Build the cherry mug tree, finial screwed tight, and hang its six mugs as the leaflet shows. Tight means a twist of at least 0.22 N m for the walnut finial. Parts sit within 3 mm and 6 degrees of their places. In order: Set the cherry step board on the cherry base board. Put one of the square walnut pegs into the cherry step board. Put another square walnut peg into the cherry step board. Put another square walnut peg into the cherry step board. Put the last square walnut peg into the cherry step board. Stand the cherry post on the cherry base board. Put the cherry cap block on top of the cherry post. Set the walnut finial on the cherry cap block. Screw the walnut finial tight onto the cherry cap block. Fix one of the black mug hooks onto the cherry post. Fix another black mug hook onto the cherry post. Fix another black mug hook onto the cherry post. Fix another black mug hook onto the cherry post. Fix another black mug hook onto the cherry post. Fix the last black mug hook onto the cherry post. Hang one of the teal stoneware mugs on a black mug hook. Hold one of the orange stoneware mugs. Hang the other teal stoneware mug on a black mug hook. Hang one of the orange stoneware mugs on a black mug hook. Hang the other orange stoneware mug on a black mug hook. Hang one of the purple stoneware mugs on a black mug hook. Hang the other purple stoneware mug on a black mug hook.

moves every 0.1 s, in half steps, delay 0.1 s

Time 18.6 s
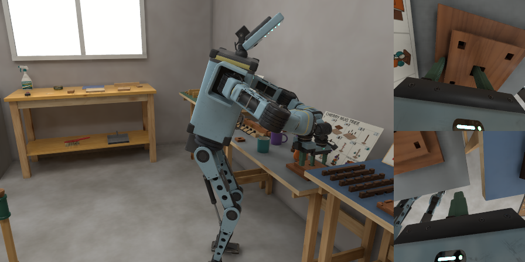C517 R628654580500600500530500405000e575579527 L669676628500600500405500469066e636593691

L503456501
L497450504
L482460513
R502500504500498500527 L461478525e522486552
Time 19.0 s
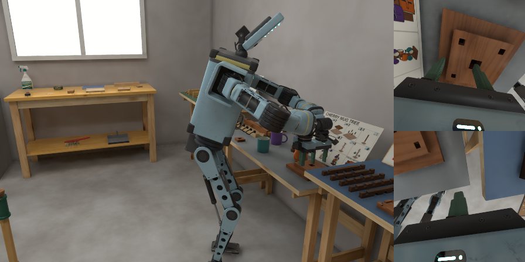C517 R628654580500600500530500405000e575579527 L668666628501600500405500469066e640588697

R508498523500494500500 L440482542e523488567
R516496548499486498500 L423476552e521488577
R523494577499478498500 L416474557e516490576
R531494603498470501500 L413476559e511492570
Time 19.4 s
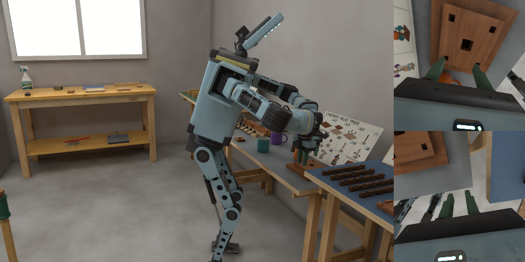C517 R630653588500600500538500407027e583581532 L654661637501600500405501469066e644586713

R538492613498466501500 L413476559e507492563
R538490613500466500500 L413474559
R528492593502472499500 L410474558
R521494568502480499500 L410474558
